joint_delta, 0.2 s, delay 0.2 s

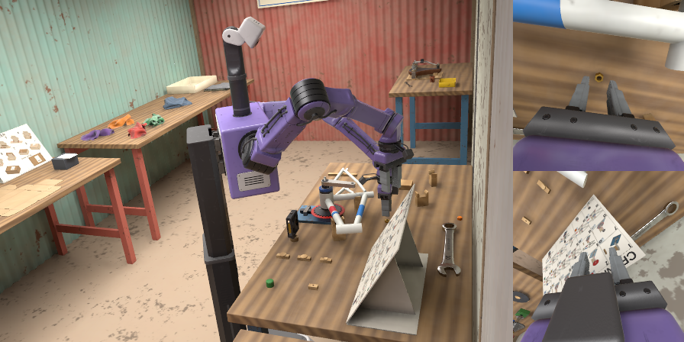R joints 153 39 19 111 -31 -72 -64, 471 -280 282, 0 0 -100, 90 43 0, 39. L joints 100 -16 26 56 -16 -57 26, 556 -11 52, 0 1 -100, 51 86 0, 34. Torso joints 827. Base. Camera -73 -1657 933, 8 93 -35, 98 -13 -13

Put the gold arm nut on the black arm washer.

L439491482444494512491500 B500500500
